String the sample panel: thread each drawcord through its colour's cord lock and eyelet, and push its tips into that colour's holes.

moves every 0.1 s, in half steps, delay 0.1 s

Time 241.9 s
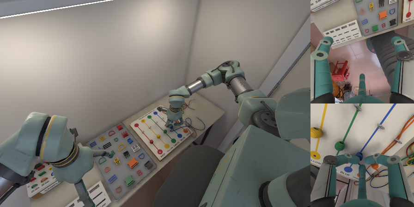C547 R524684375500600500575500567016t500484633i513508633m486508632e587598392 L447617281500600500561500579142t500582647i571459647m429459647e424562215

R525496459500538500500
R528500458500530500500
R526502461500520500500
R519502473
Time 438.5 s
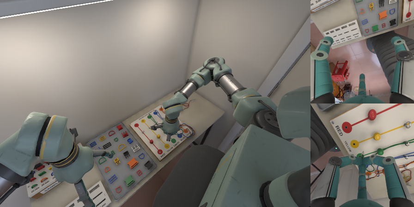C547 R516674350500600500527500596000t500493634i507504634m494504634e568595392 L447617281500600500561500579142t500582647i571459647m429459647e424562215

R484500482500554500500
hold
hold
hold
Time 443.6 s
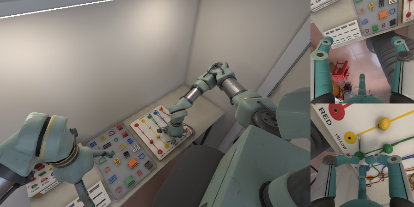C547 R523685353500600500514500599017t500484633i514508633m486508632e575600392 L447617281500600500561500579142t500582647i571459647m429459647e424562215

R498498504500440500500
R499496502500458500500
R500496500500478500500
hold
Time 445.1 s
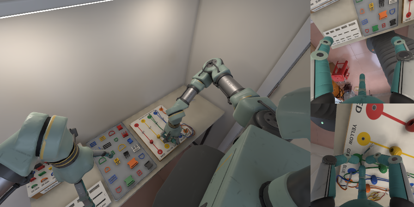C547 R521688353500600500447500585019t500483632i515509633m485508632e568596392 L447617281500600500561500579142t500582647i571459647m429459647e424562215

R500512496
R501504498500498500500
hold
hold
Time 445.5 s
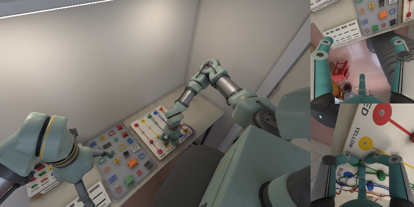C547 R520691352500600500440500580019t500483632i515509632m485508632e566597392 L447617281500600500561500579142t500582647i571459647m429459647e424562215

Rt500504500i497498500m503498500
Rt500505500i496497500m504498500
hold
Rt500504500i496497500m504498500
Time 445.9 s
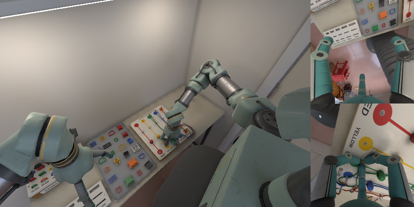C547 R520691352500600500440500580012t500486632i512507632m487507632e566597392 L447617281500600500561500579142t500582647i571459647m429459647e424562215

Rt500504500i496498500m504498500
Rt500504500i496498500m504498500
Rt500504500i496498500m504498500
Rt500504500i496497500m504498500
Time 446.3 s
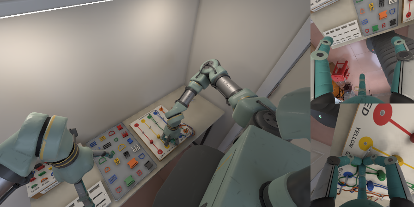C547 R520691352500600500440500580004t500490632i508505632m491505632e566597392 L447617281500600500561500579142t500582647i571459647m429459647e424562215

Rt500505500i496497500m504498500
Rt500505500i496496500m505497500
Rt500500499i498497499m505497499
Rt500503498i497497498m503498498
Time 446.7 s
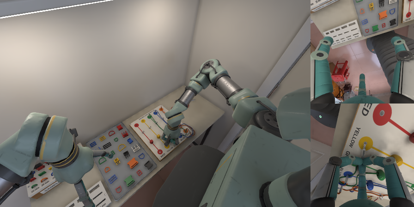C547 R520691352500600500440500580000t500493634i506505634m493504634e566597392 L447617281500600500561500579142t500582647i571459647m429459647e424562215

Rt500506496i494495495m506497495
Rm507497495
hold
Ri494495495
hold
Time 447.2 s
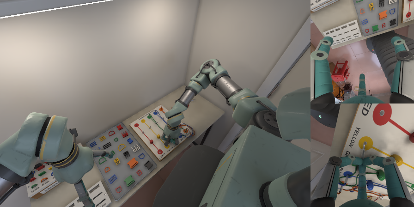C547 R520691352500600500440500580000t500492634i506505634m493504634e566597392 L447617281500600500561500579142t500582647i571459647m429459647e424562215

R501500498
R501496498
R501492498
R501486498
R501472498t500505497i495496496m505497496
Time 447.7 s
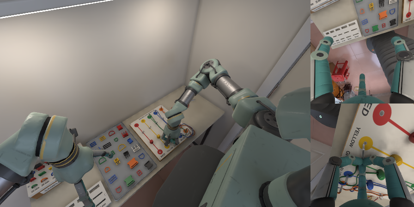C547 R520690352500600500440500580000t500493634i506505634m493504634e566597392 L447617281500600500561500579142t500582647i571459647m429459647e424562215

R503460499t500504497
R504452500499502502500
R510454498497504501500i496496496
R520464500495506502500
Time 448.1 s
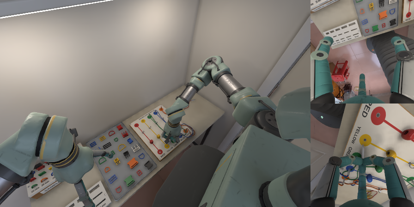C547 R520683352499600500440500580000t500492634i506505634m493504634e567593393 L447617281500600500561500579142t500582647i571459647m429459647e424562215

R529476500492510503500
R535484500492512503500
R533488500492512503500
R522492499
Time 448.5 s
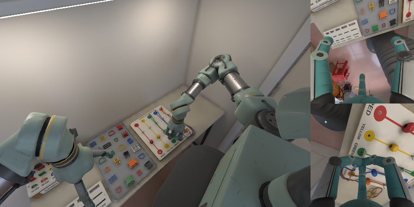C547 R525679352498600496445502584000t500492634i506505634m493504634e576591393 L447617281500600500561500579142t500582647i571459647m429459647e424562215

hold
hold
hold
hold
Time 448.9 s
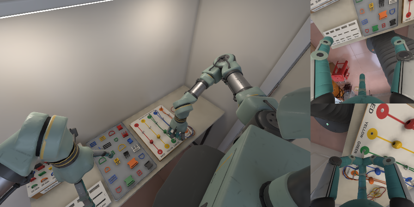C547 R527679352497600494447503585000t500492634i506505634m493504634e580591393 L447617281500600500561500579142t500582647i571459647m429459647e424562215

hold
hold
R501496498
hold
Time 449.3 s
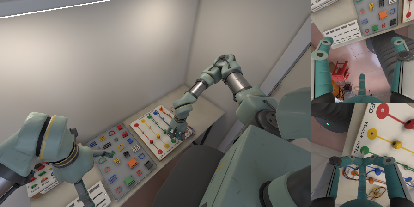C547 R527679352497600494447503585000t500492634i506505634m493504634e580591393 L447617281500600500561500579142t500582647i571459647m429459647e424562215

hold
hold
R497506501
R496514505
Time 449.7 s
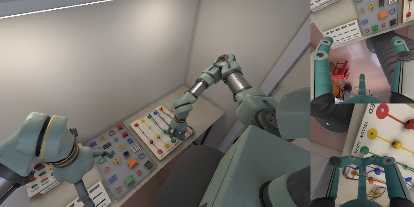C547 R527679352497600494447504585000t500492634i506505634m493504634e580591393 L447617281500600500561500579142t500582647i571459647m429459647e424562215

R497514503
hold
hold
hold
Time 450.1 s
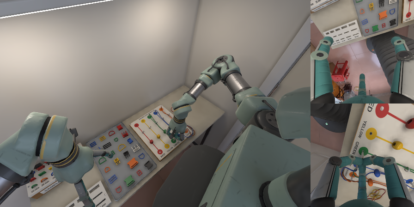C547 R526681353497600494447504585000t500492634i506505634m493504634e579592393 L447617281500600500561500579142t500582647i571459647m429459647e424562215

hold
hold
hold
hold
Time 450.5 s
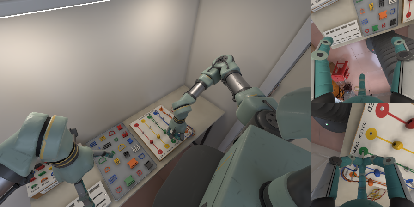C547 R526681353497600494447503585000t500492634i506505634m493504634e579592393 L447617281500600500561500579142t500582647i571459647m429459647e424562215

hold
R500500500
hold
R501502498
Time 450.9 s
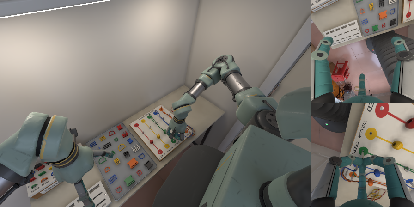C547 R526681353497600494447503585000t500492634i506505634m493504634e579592393 L447617281500600500561500579142t500582647i571459647m429459647e424562215

hold
R503502499
hold
hold
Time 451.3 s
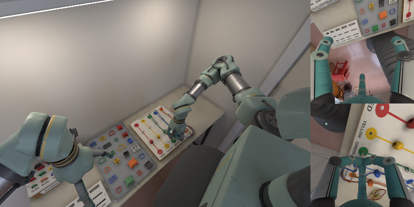C547 R526682353497600494447503585000t500492634i506505634m493504634e579592393 L447617281500600500561500579142t500582647i571459647m429459647e424562215

R501500498
hold
hold
hold
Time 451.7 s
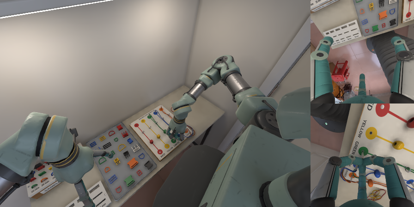C547 R526682353497600494447503585000t500492634i506505634m493504634e579593393 L447617281500600500561500579142t500582647i571459647m429459647e424562215

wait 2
R500500496503500499500
R498500495504500500500
R497500492505500498500
R497502492506500496500
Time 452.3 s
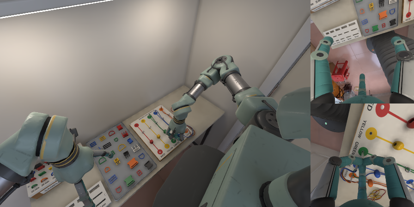C547 R526682353497600495447503585000t500492634i506505634m493504634e578593393 L447617281500600500561500579142t500582647i571459647m429459647e424562215

R497502492506500496500
R496504494508500497500t500505497i495495496
R500506496i494495496m506497496
R502510496t500506497
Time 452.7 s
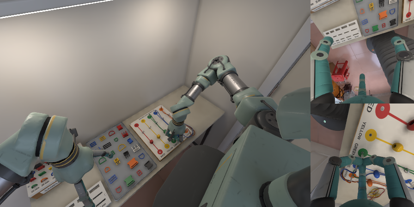C547 R525682352499600499447500585000t500492633i506505634m493504634e574593393 L447617281500600500561500579142t500582647i571459647m429459647e424562215

R503512499i494495495m506496495
R503514499
R503514499
R503514499
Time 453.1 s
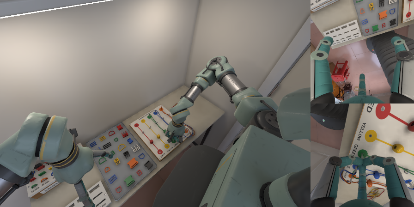C547 R525684352499600500447499585000t500493633i506505633m493504633e573594393 L447617281500600500561500579142t500582647i571459647m429459647e424562215

hold
hold
hold
R502508501
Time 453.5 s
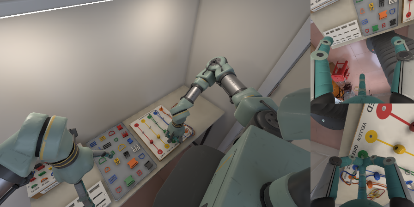C547 R525684352499600500447499585000t500493633i506506633m493504633e573594393 L447617281500600500561500579142t500582647i571459647m429459647e424562215

hold
hold
R503504499
R503498499
